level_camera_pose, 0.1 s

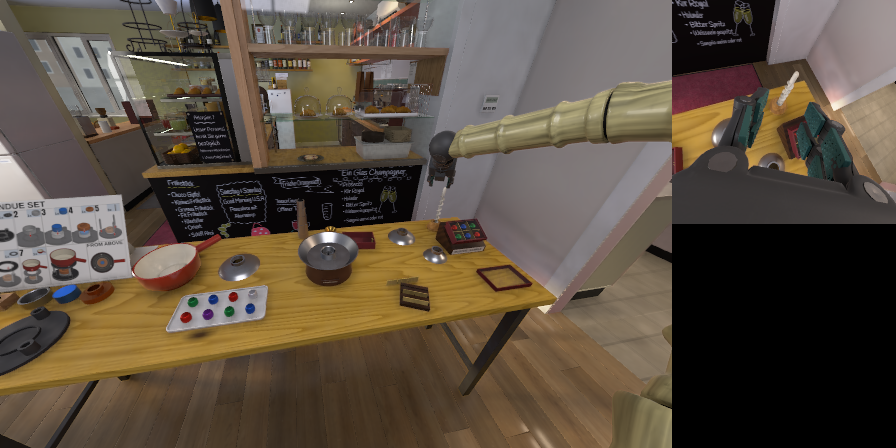R 405 319 826, 36 69 63, 89 -6 -45, 50. Base. Camera 1444, 0 53 85, 100 0 0
R601580456536569563589494455050 B500500500

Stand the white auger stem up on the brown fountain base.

R608580467528576558592496461049
